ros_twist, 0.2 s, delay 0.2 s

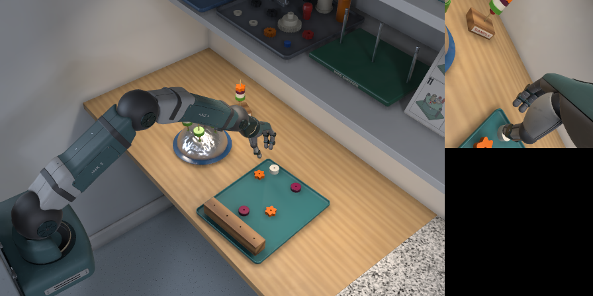R 782 49 80, 9 -21 -97, 94 34 2, 35, tips 15 22 124, 21 72 126, 4 71 126. Camera -37 -920 1316, 40 59 -70, 82 -57 -1

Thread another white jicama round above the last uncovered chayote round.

twist: {linear: {x: 0.016, y: -0.033, z: -0.031}, angular: {x: 0.01, y: 0.03, z: -0.05}}
gripper: {position: 0.035}
thumb: {thumb_x: 0.000, thumb_y: 0.000, thumb_z: 0.000}
index: {index_x: 0.000, index_y: 0.000, index_z: 0.000}
middle: {middle_x: 0.000, middle_y: 0.000, middle_z: 0.000}
